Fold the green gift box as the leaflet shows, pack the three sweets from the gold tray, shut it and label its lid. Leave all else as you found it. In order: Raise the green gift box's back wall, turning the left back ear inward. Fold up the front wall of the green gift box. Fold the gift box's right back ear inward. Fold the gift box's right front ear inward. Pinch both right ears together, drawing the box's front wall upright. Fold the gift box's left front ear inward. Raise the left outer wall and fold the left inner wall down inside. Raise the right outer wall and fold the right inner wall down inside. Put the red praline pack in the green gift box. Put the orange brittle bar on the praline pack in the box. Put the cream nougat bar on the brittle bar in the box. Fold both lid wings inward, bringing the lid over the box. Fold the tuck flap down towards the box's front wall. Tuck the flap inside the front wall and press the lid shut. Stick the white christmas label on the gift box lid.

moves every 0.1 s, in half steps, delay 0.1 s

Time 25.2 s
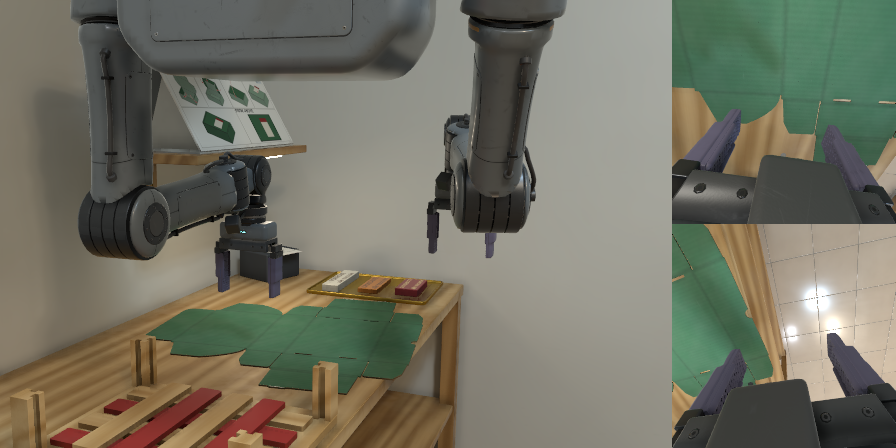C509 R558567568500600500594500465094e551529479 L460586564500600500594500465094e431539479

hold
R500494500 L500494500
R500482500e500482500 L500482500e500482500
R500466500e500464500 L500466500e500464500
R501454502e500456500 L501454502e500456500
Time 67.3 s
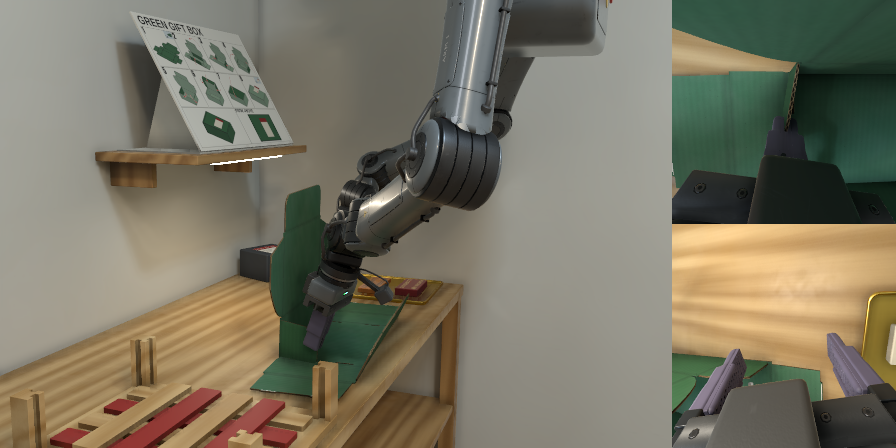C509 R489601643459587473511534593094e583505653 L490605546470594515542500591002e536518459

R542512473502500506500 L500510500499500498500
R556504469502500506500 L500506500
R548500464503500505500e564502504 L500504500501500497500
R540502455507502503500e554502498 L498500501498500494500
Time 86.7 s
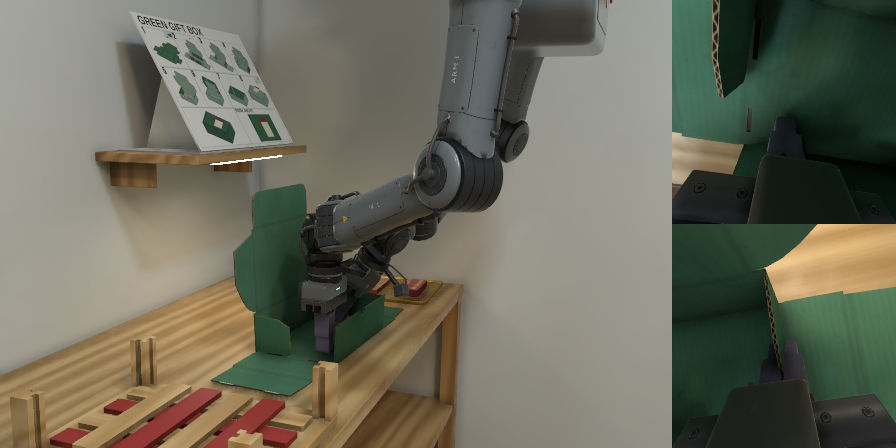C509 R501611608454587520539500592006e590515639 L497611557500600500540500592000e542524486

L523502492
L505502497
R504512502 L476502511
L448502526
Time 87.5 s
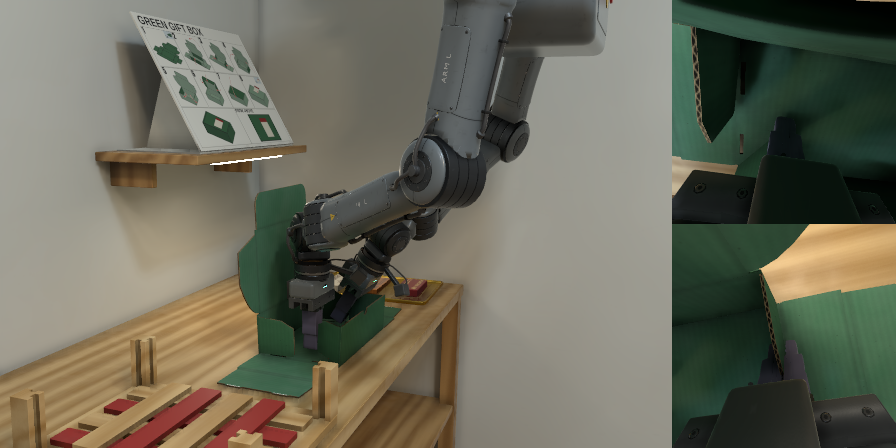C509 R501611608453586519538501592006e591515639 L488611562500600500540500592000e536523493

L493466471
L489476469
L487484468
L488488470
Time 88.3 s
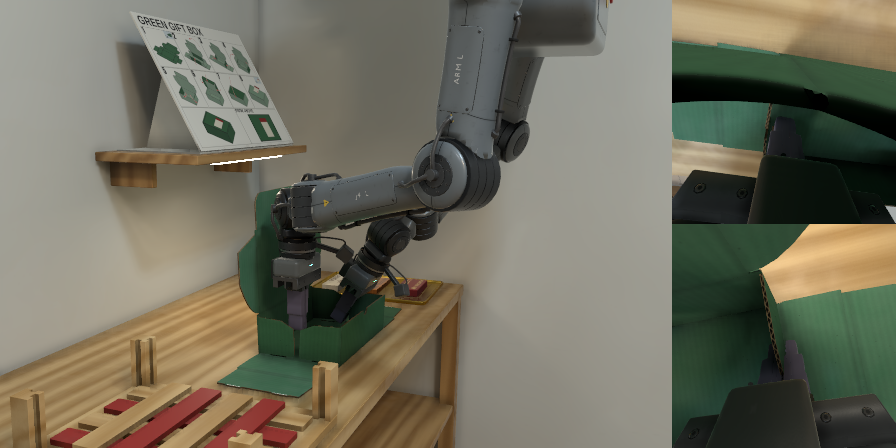C509 R501611608453586519538501592006e591515639 L484598554500600500540500592000e542524489

L484464458507500500500
L468488432516500499500
L461500418518500498500
L460504416518502498500e526496533
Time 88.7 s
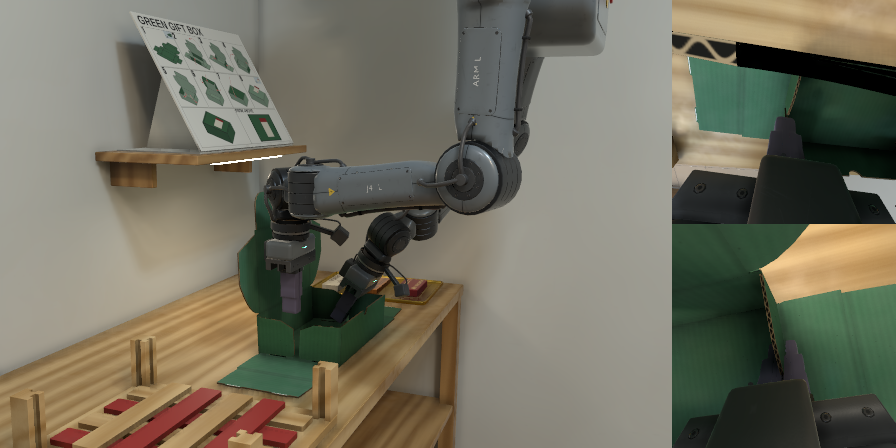C509 R501611608453586519538501592006e591515639 L480590545500600507540494592000e551524489

L459514419518502498500e505496537
L461526421517500496500e483498537
L462532422517500496500e465498530
L460532423517500496500
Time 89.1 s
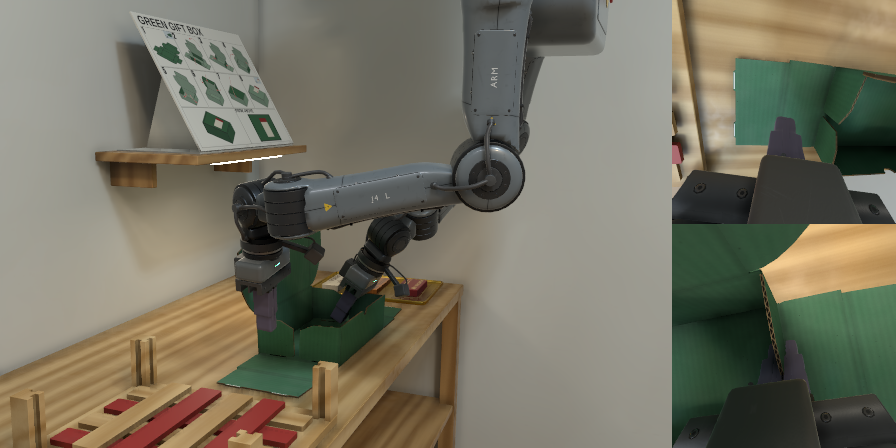C509 R501611608453586519538501592006e591515639 L471593528503598520540480589000e552523497

L466536434515500497500
L471540447512500497500
L482550464508500497500
L489552479506500498500
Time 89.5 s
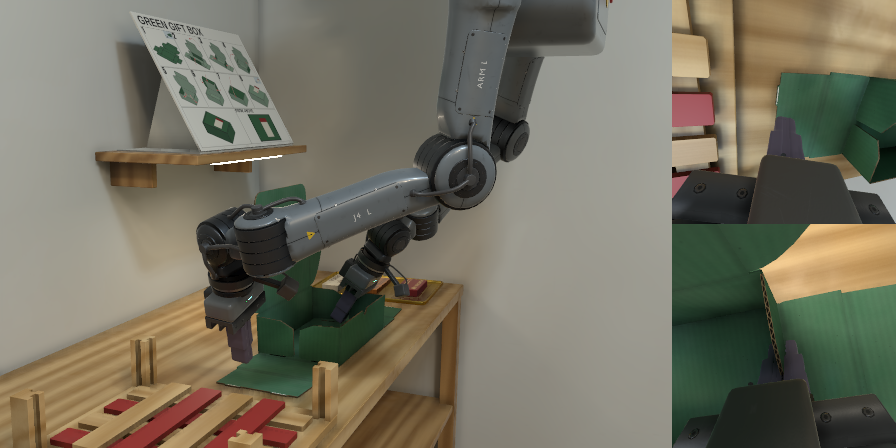C509 R501611608453586519538501592006e591515639 L464601514505594532540468586000e541523498

L498536489
hold
hold
hold
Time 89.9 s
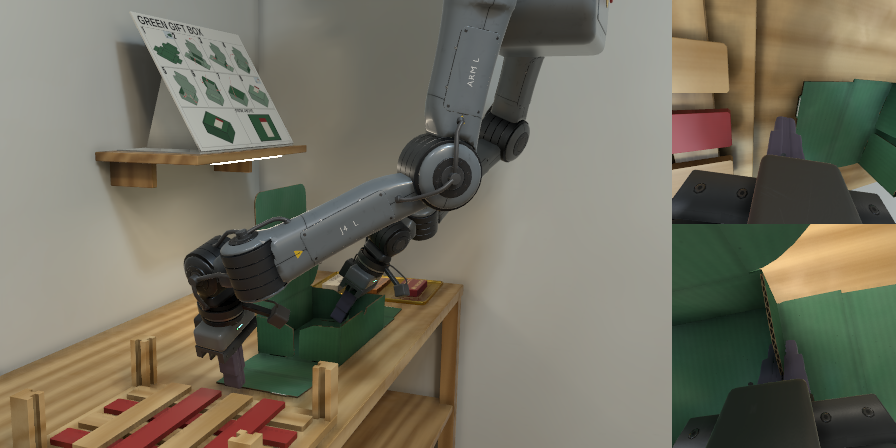C509 R501611608453586519538501592006e591515639 L462608511506593535540465585000e536523493

hold
hold
hold
Le495500484
Le491500475
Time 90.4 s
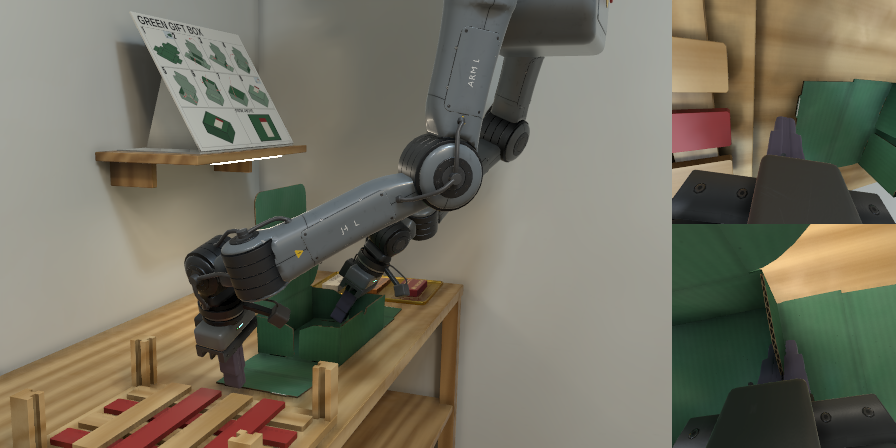C509 R501611608453586519538501592006e591515639 L462608511506594535540466585000e537523493

R503510501498500501500 L502500496
R504508502494500502500 L508500497
R504506502491500504500 L509500496500498500500
R503504501491500504500 L510502493
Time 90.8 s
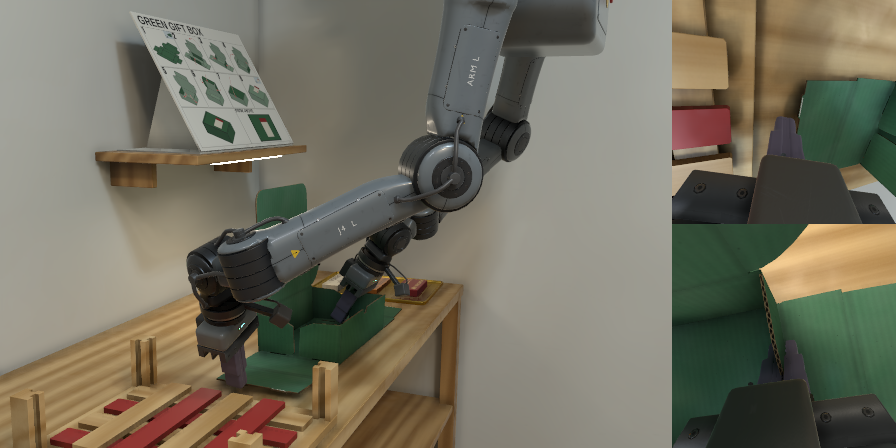C509 R501611608452586516538504592006e591514639 L463608510506594535540466585000e536523490

R503502501491500504500 L511502495499498498500
R503500501489500505500 L509500496500496500500
R503498501491500504500 L509500503
L513502516
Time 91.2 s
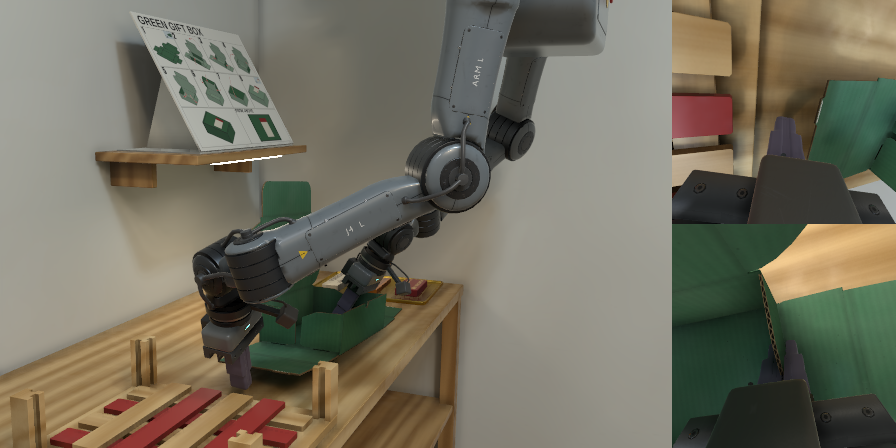C509 R502610608450586510538511592006e594514641 L465608510505594535538466586000e539523490

L512502526
L510500527
R499502498502500499500 L509498521
R499504498505500497500 L506496513
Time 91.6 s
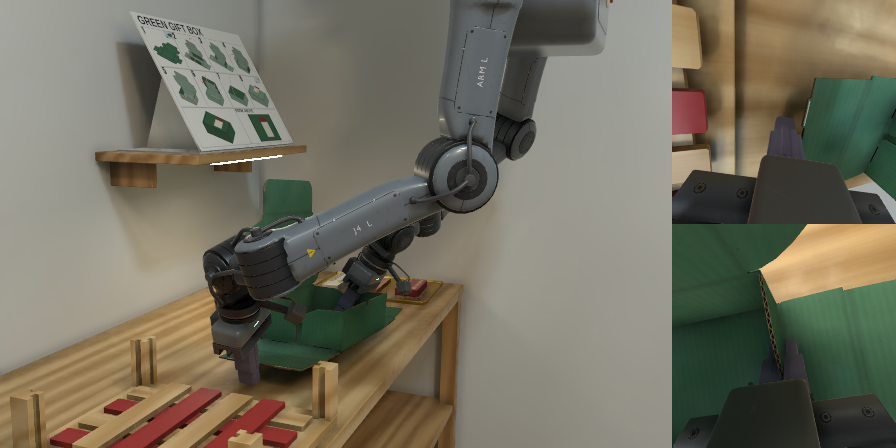C509 R502610608450586510538512592006e595514641 L467608515505594535538466586000e542523492

R499504498508500497500 L504494507
R498506497509500496500 L504494507
R498508497509500496500 L504492507
R498508497508500497500 L506488506
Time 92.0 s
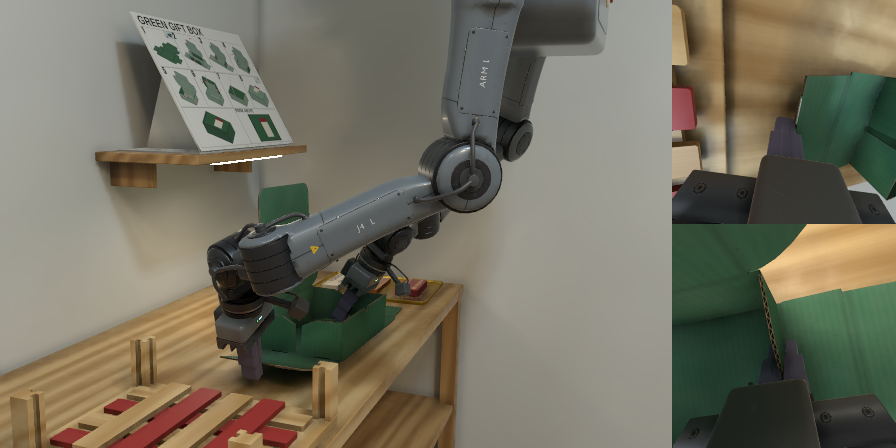C509 R502611608453586517539503592006e593514640 L468607516505594535538466586000e543523493

R498510497503500498500 L509476511
L512462518
L514454525499500498500
L515450531496500500500
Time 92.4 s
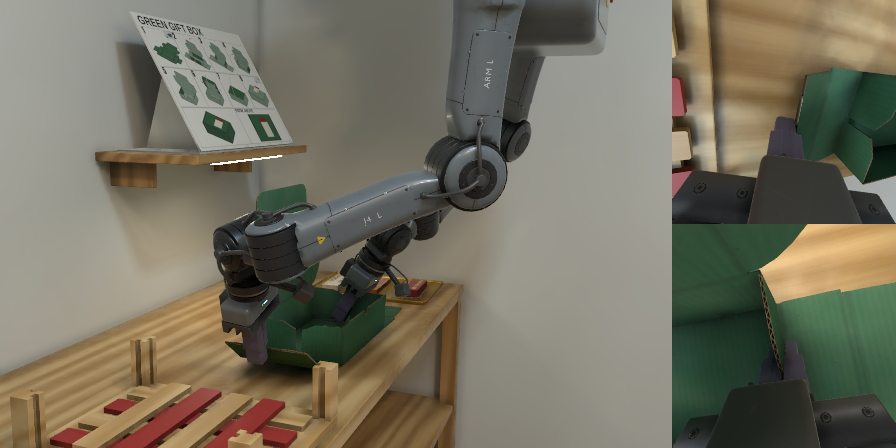C509 R501611608453586518538501592006e591515639 L470600519505594535538466586000e546523497

L518452536492500503500e530498524
L521456539488500503500e534500502
L521460544484500505500
L523464547481500508500
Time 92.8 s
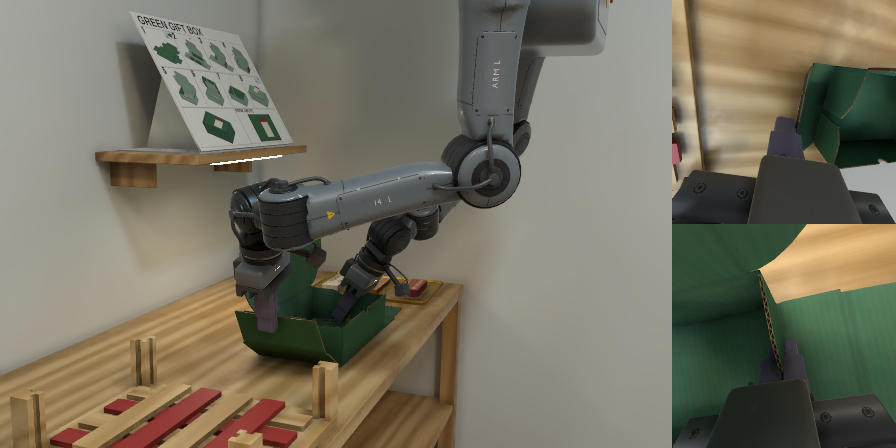C509 R501611608453586518538501592006e591515639 L474590527502596527538474589000e552522503

L523470547479498509500
L523474550479498509500
L524480551481498508500
L525484553481498508500
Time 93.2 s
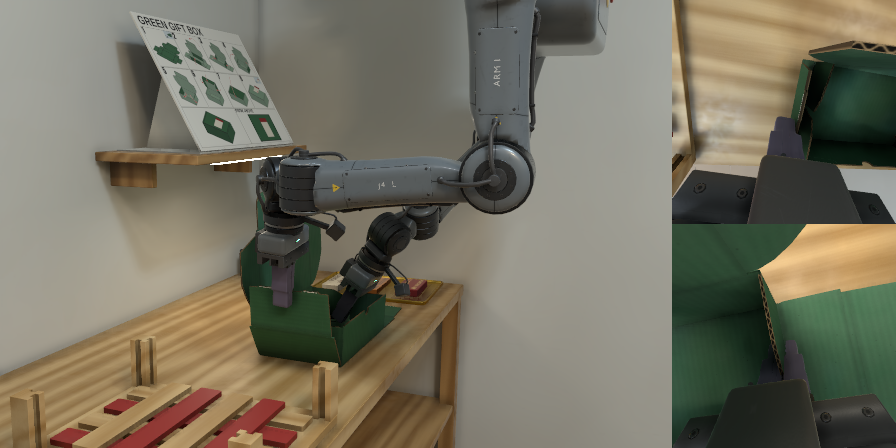C509 R501611608453587518538501592006e591515639 L479583538496599512538491592000e556523491

L522492541484500505500
L512498518
hold
hold
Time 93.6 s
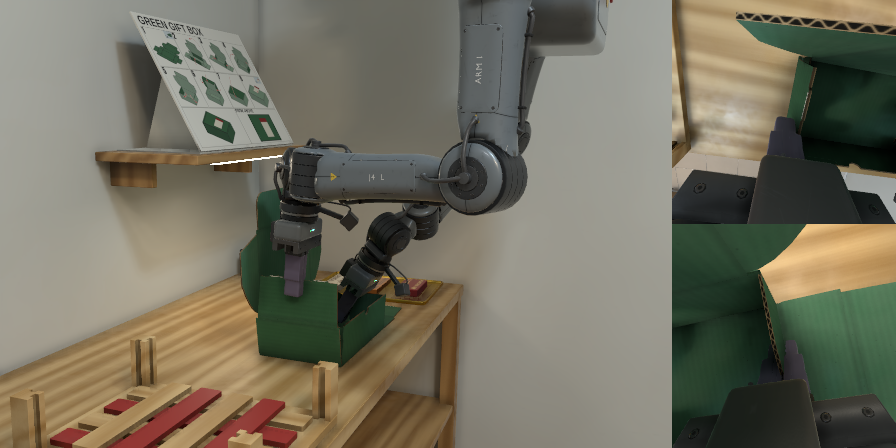C509 R501611608453587518538501592006e591515639 L482581545492600503537500593000e550524484

hold
L499500498500500500500
Le492502505
hold
Le489500509
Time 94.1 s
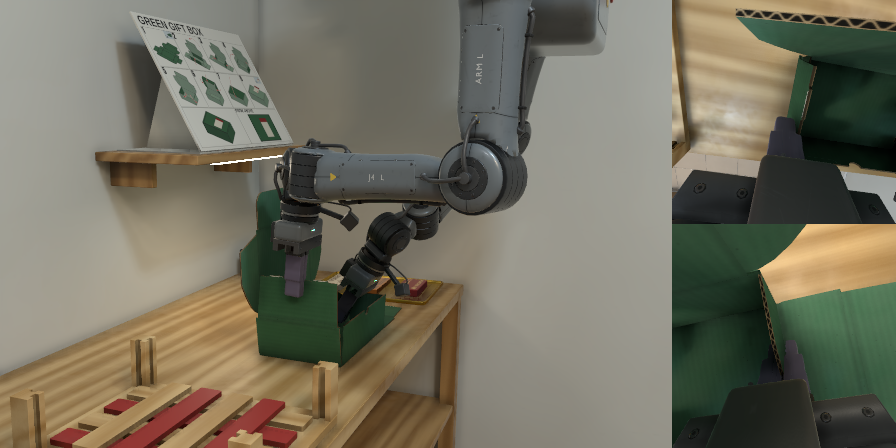C509 R501611608453587518538501592006e591515639 L482582545492600503537500593000e549524484

L500500500500500500540
L503500501499500498540e494500516
L507502503500498496540
L508504505501498494540
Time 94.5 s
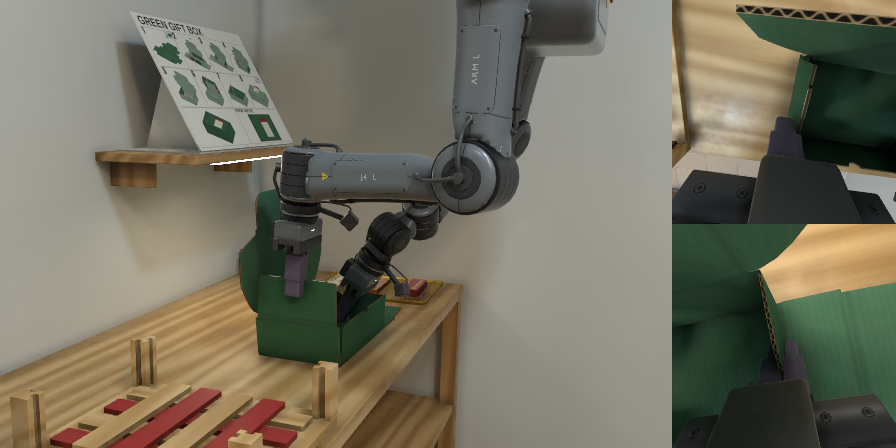C509 R501611608453587518539501592006e591515639 L483582545493600502537500593000e547524486

L507506503503500493540
L504504502506500494500
L503506505511500495500
L505518511523500492500
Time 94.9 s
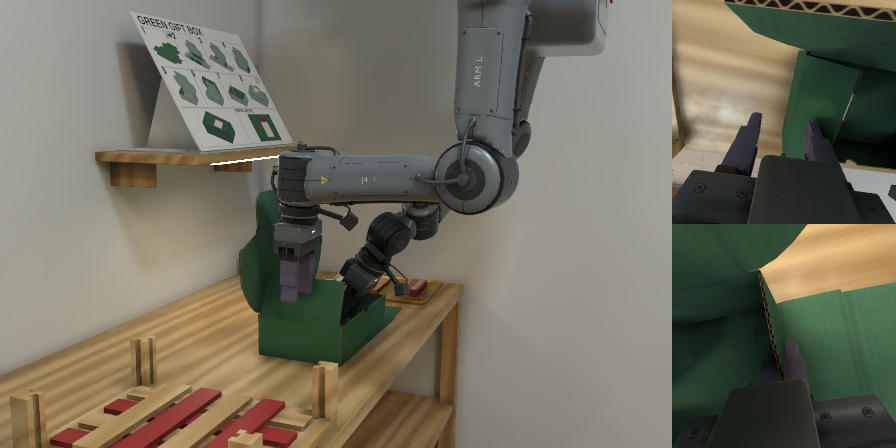C509 R501611608453587518538501592006e591515639 L484582546497600505536497593054e549524490

L505532516535502487500
L509538521541502483500
L508540519541502483500
L509540521536502486500
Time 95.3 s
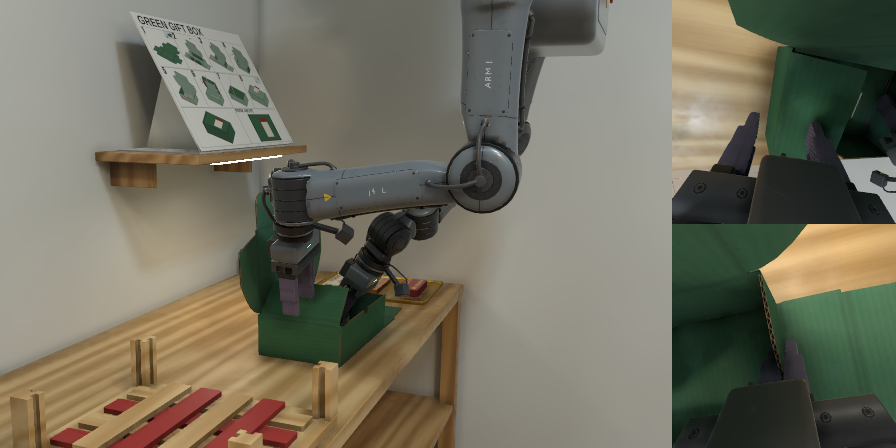C509 R501611608453587518539501592006e591515639 L485588549506596528536472589054e553523496

L509538518528502491500
L508538512
L504540507496500505500
L498536504484498523500
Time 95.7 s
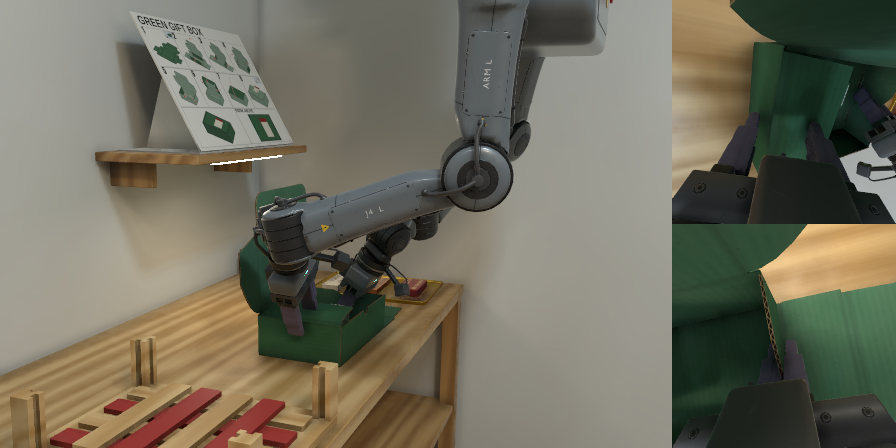C509 R501611608453587518539501592006e591515639 L486596554513587547534451580054e550523498

L492528503478494536500
L491522501478492543500
L486518500479492545500
L483516492476492544500
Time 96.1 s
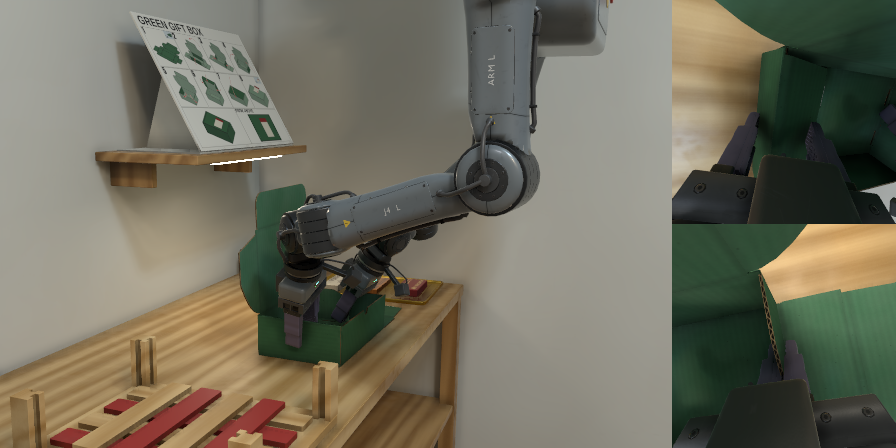C509 R501611608453587518539501592006e591515639 L485603555492593535540471587055e555524483

L480516487475490542500
L479516483475490542500
L478514481476492540500
L485508484483494525500
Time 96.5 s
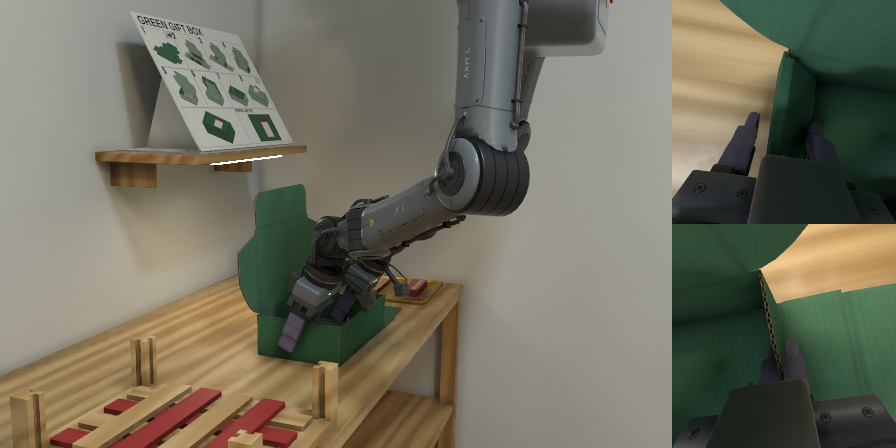C509 R501611608453587519539501592006e591515639 L481606554461590517539500592055e545522473

hold
hold
L498500497
L498500497500500500460
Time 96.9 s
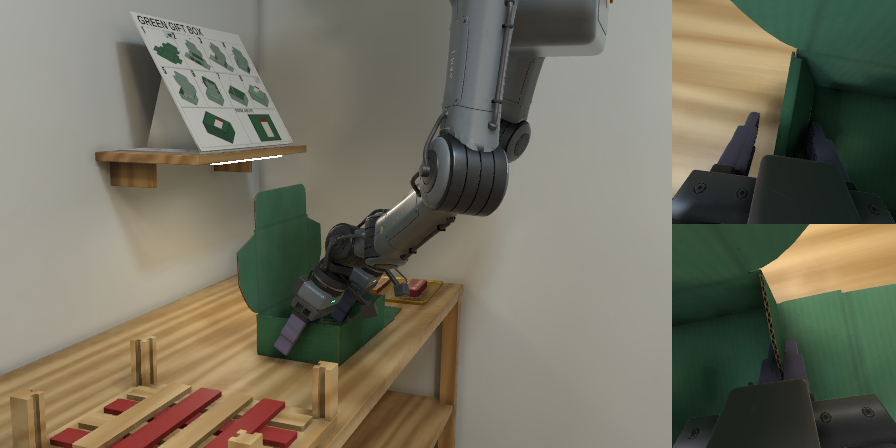C509 R501611608454587519539501592006e591515639 L480607552451586509536510593055e541522474

L498500497500500500460
L498498497500498500460
L498500497498498501462
hold
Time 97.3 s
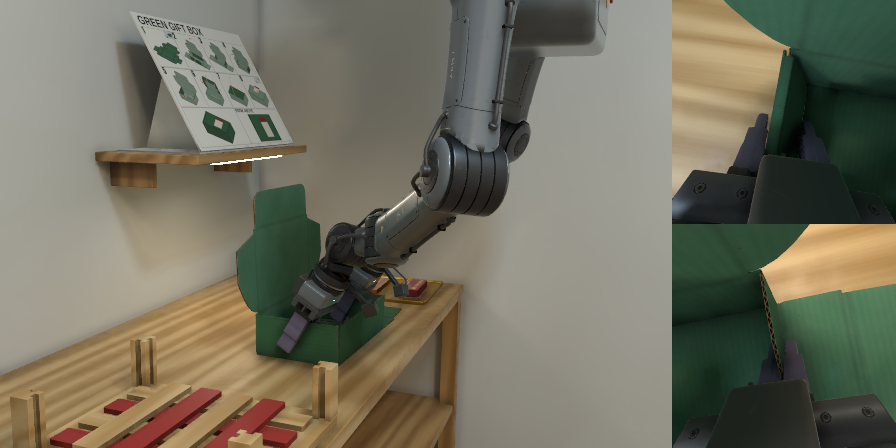C509 R501611607453586518539501592006e591515638 L480607552451586510536510593033e542522474

L498504494
hold
hold
hold
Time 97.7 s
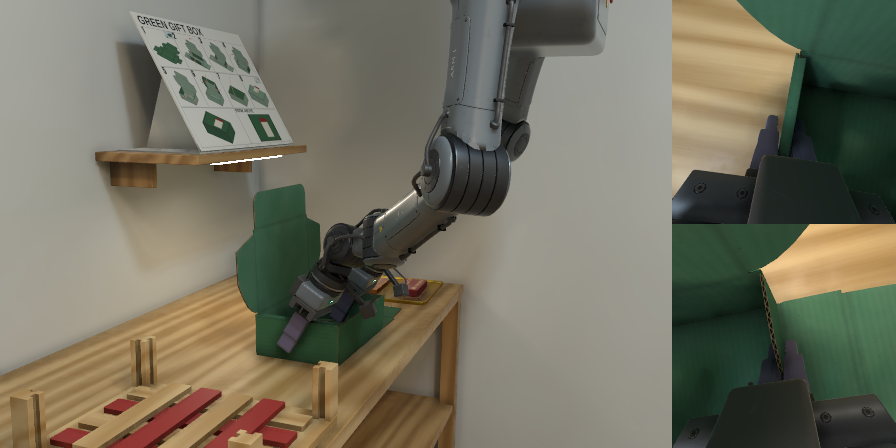C509 R501611608453586519539501592006e591515639 L479607551451586510536509593016e542522473

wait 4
L502500503
hold
hold
L502502503
L502506503
L502510503
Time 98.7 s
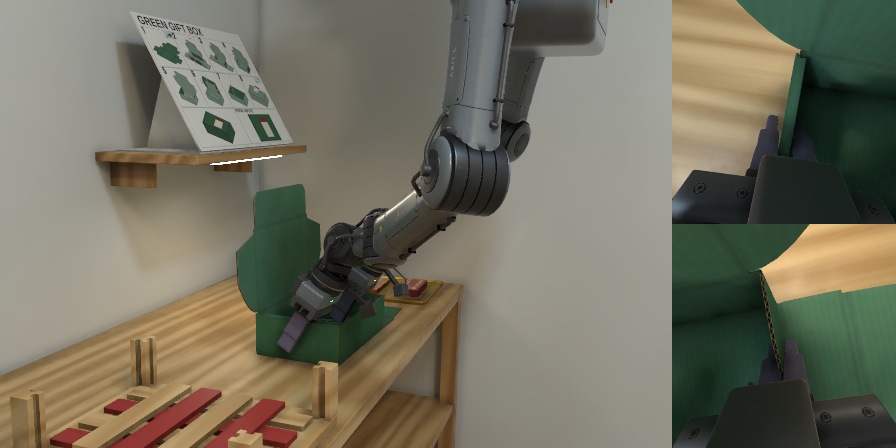C509 R501611608453587518539501592006e591515639 L479607551451586510536510593016e542522473

L502512503
L502518503
L502522503
L504522502
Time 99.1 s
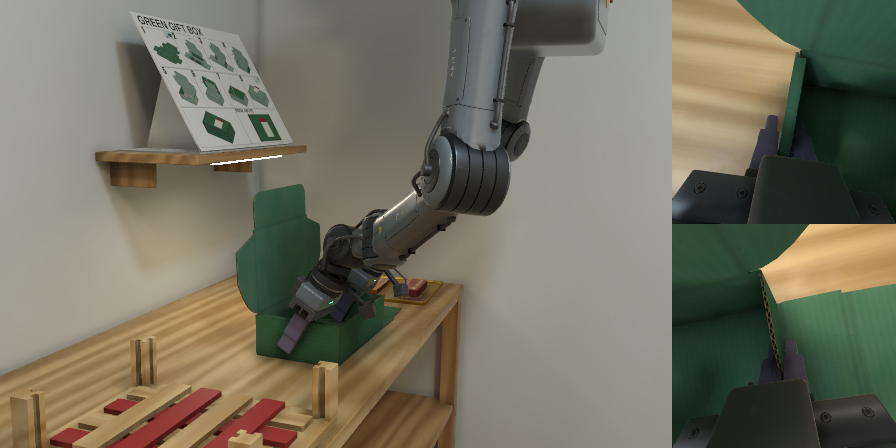C509 R501611608453587519539501592006e591515639 L479608551451587511536509593017e542522474

hold
hold
hold
hold
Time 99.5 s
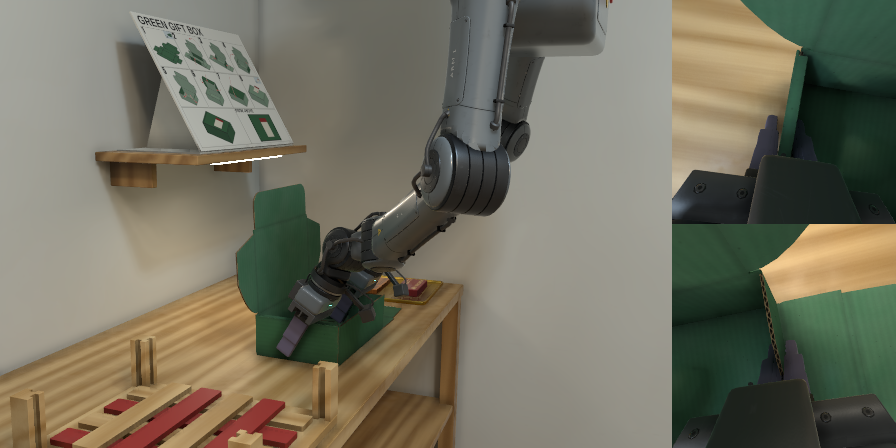C509 R501611608453587519539501592006e591515639 L479609551451587511536509593016e542522474

R504508502500500500510 L503514505502500499490
R503504501500500500508 L502512506508500497500
R503502501 L497510507508500497500
R504498500 L496508505508502497500
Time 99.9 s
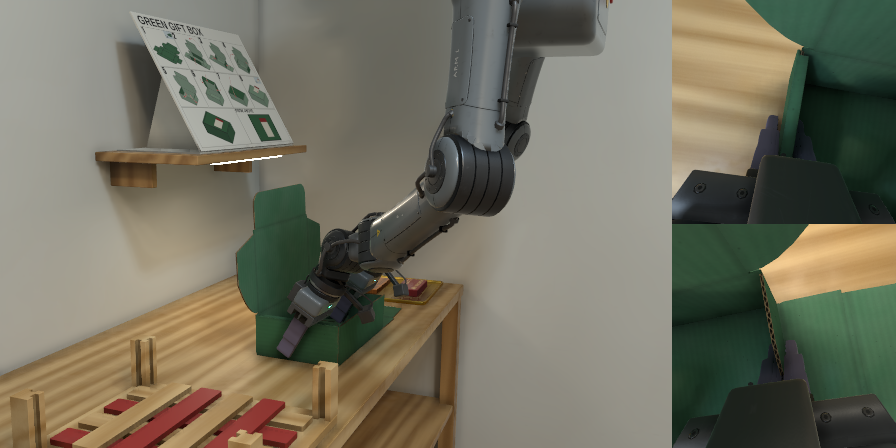C509 R501610608453587519539501592012e591515639 L479609552453587516537503593014e543522473

R514482496 L494508502503500498493
R521462491 L497508499500498500493
R530454490503498501500 L500508500498498501493
R531452489502498499500e520482530 L500508500
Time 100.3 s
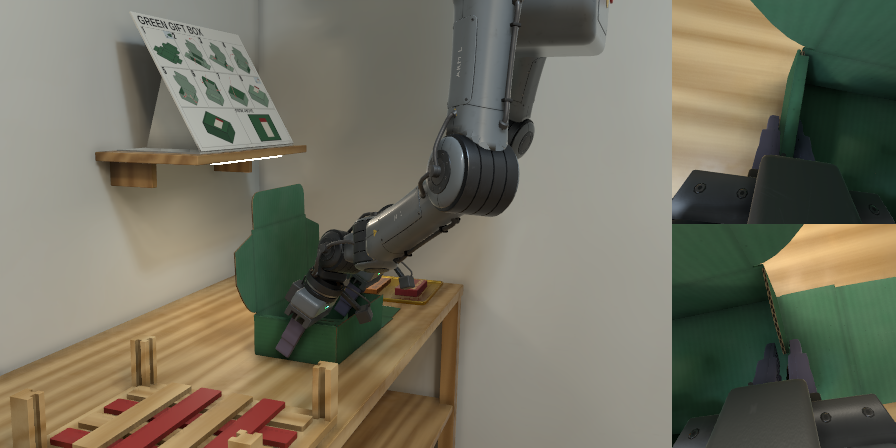C509 R504605607453586519539501592014e594514641 L478609552454587518537500593013e544522472

R524450496494498487500
R512448507491500475500
R505448511489500472500
R505462523485498474500e533528445
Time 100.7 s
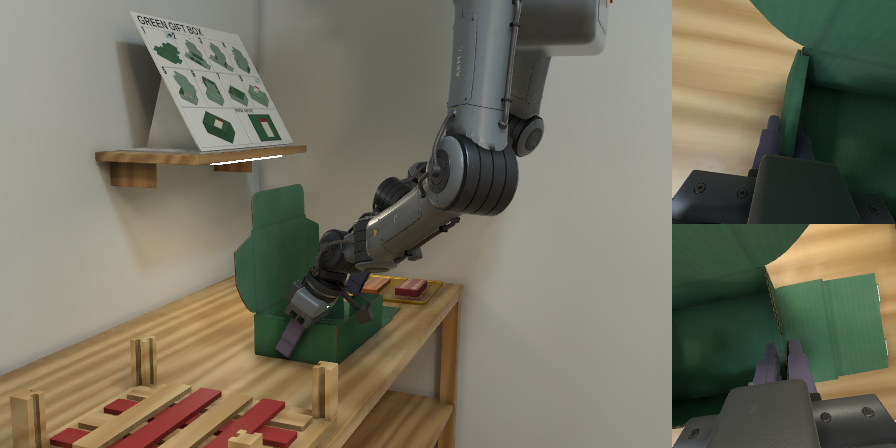C509 R509594606464592515538500593014e600512645 L478609552454587518537500593013e544522472

R509482544482498476500e522532431
R511494555479498478500
R514502558475498476500
R517508563475498480500
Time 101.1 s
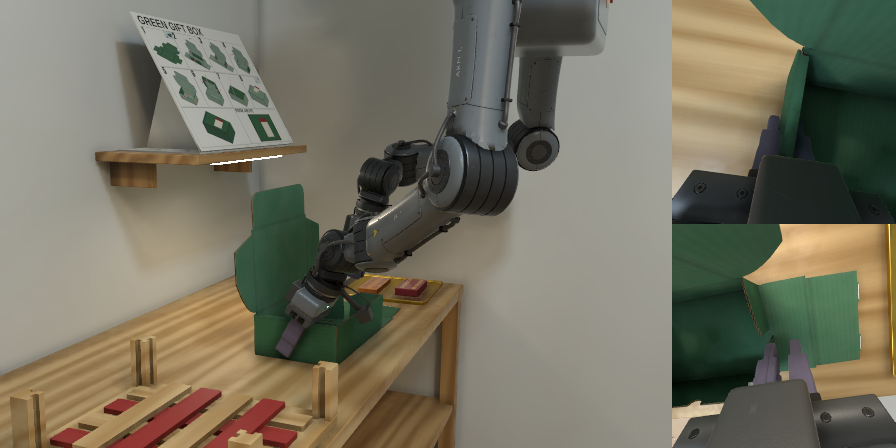C509 R511589616481598500536507593014e604518630 L478609552454587518537500593013e544522472

R520516568477496491500e467498512
R526524576480498499500e493486548
R527528585483498504500 L500508500500500500500
R524532582484498508500
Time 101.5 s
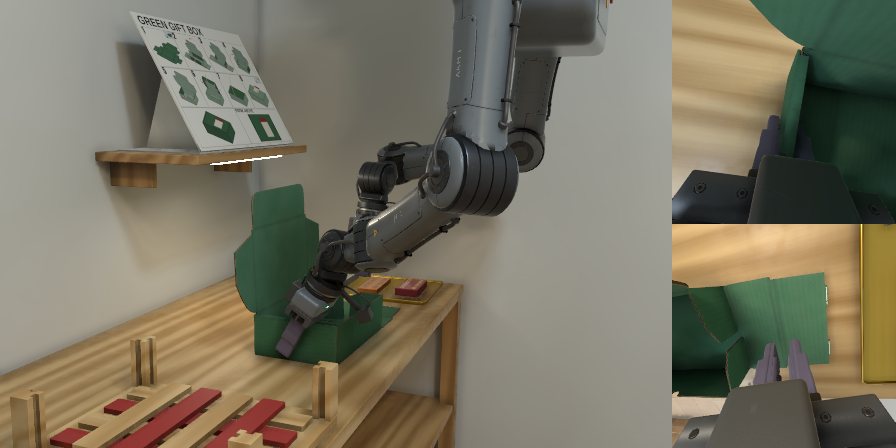C509 R515593632486598483535520591014e599519629 L478609552454587518537500593013e544522472

R524536577485500510500
R520542564488500508500
R512552540492500505500
R503548519495500503500
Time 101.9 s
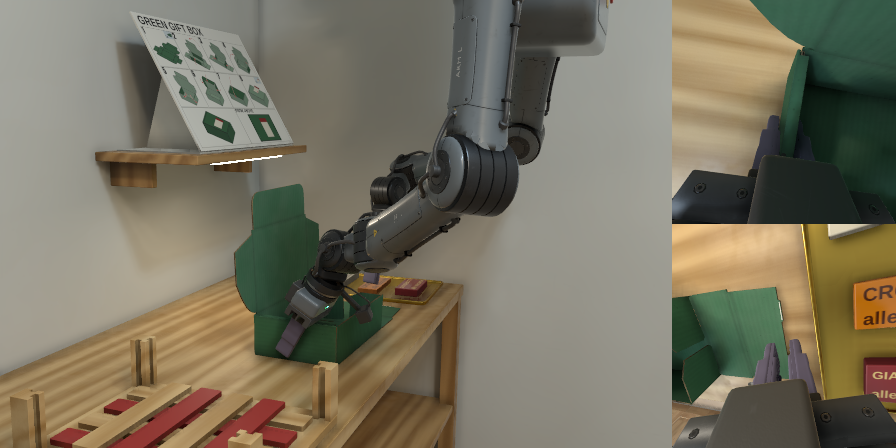C509 R520602647481594473533532589014e600516637 L478609552454587518537500593013e544522472

R502526506
hold
hold
R500502500500500500486 L500506500503500498500
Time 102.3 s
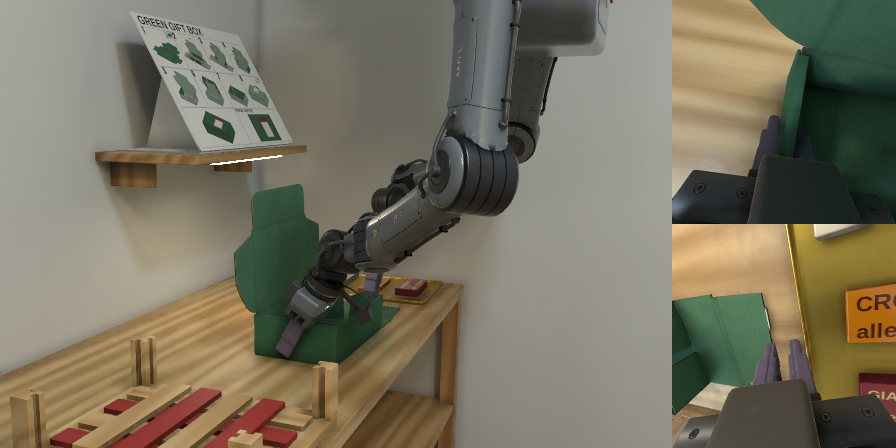C509 R520607648480594472533534588014e597515639 L478609552454587518537500593013e544522472

R498504501 L501504497507500496500
R497506499 L501504497511500495500
L501502497511500495500
R499504498500498500500 L501500497508500495500
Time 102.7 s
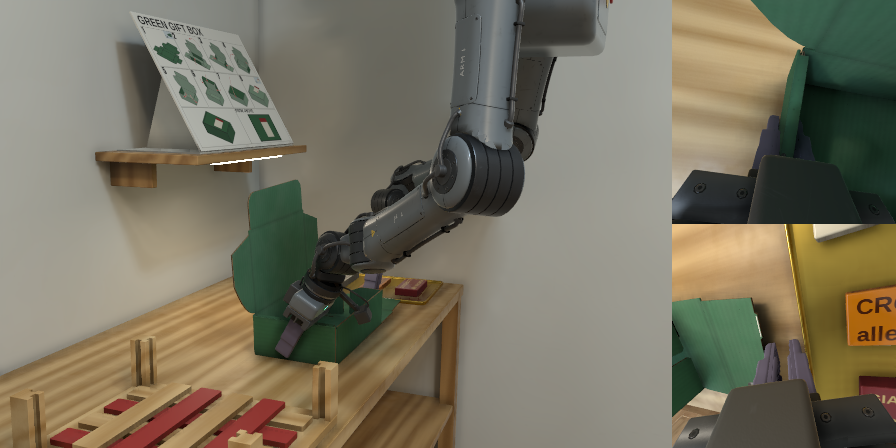C509 R520608648480594471533534588006e597515639 L478609552456587524537494592013e545522470

R497504499 L502500499508500495500
R493504490
R492502477
R490500470 L501500502502500499500
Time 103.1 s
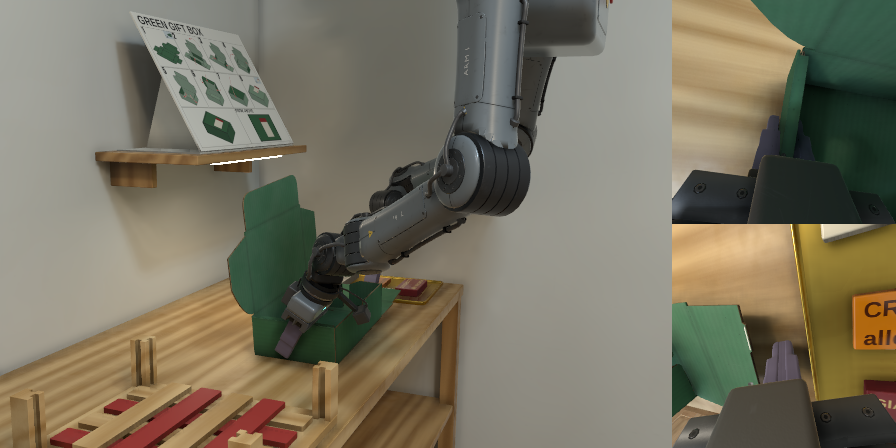C509 R519609647480594471532534588000e596515638 L478609552458586527537489592013e546522469

R490500473
R494498483 L501502502496500500500
R497494492 L501504502492500503500
R500494496 L502506503491500504500
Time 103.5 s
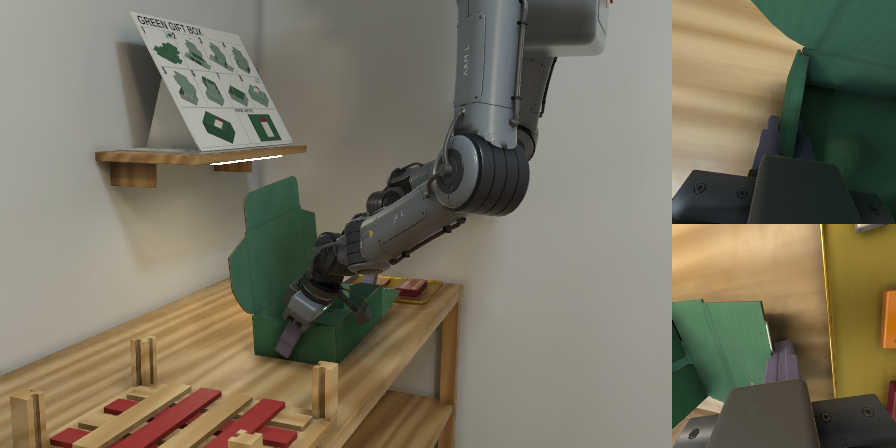C509 R517608642480594471532534588000e596517636 L478609552457586526537491592013e546522469

R500494493 L502508503489500502500
R499488491 L502508503489500502500
R498482489 L502510503491500501500
R497468485
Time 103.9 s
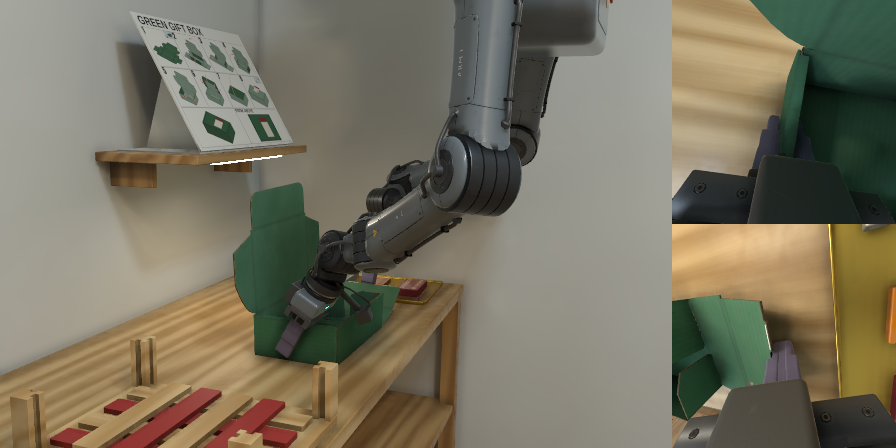C509 R517606640480594471532534588000e597517635 L478609552454587519538500593013e544522471

R495456477500500500500
R492450469502500499500
R489450464506500498500
R488454460509500496500
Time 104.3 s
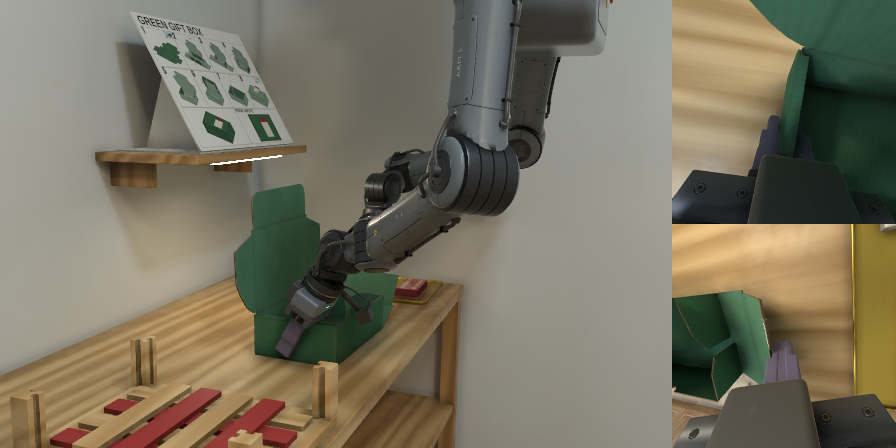C509 R515596635480594473532532589000e599518633 L478609552454587519538500592013e544522472

R486458457513502494500
R484462453516502492500
R483466452521502491500
R482472450521502491500
